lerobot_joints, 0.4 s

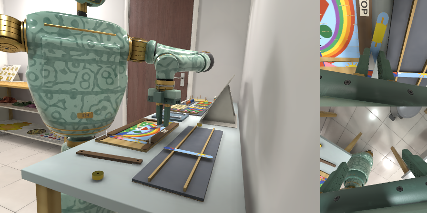R joints 124 52 -93 81 -130 138 158, 529 -355 324, 0 0 -100, 0 -100 0, 110. L joints 88 60 -92 132 109 -103 43, 371 232 72, 0 0 -100, 88 47 0, 17. Torso joints 273. Base. Camera 946 -106 240, -86 48 -16, 48 87 5
{"right_j1.pos": 124.3, "right_j2.pos": 52.1, "right_j3.pos": -92.9, "right_j4.pos": 81.4, "right_j5.pos": -130.2, "right_j6.pos": 138.3, "right_j7.pos": 158.2, "right_grip.pos": 100, "left_j1.pos": 87.6, "left_j2.pos": 60.0, "left_j3.pos": -91.5, "left_j4.pos": 132.5, "left_j5.pos": 108.9, "left_j6.pos": -102.9, "left_j7.pos": 43.1, "left_grip.pos": 16, "t1.pos": 273.2, "forward.pos": 0.0, "left.pos": 0.0, "turn_left.pos": 0.0}

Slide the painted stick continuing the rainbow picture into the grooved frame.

{"right_j1.pos": 124.3, "right_j2.pos": 52.2, "right_j3.pos": -92.9, "right_j4.pos": 81.4, "right_j5.pos": -130.2, "right_j6.pos": 138.3, "right_j7.pos": 158.2, "right_grip.pos": 100, "left_j1.pos": 86.0, "left_j2.pos": 40.0, "left_j3.pos": -90.4, "left_j4.pos": 129.3, "left_j5.pos": 109.9, "left_j6.pos": -108.8, "left_j7.pos": 10.0, "left_grip.pos": 11, "t1.pos": 273.3, "forward.pos": 0.0, "left.pos": 0.0, "turn_left.pos": 0.0}
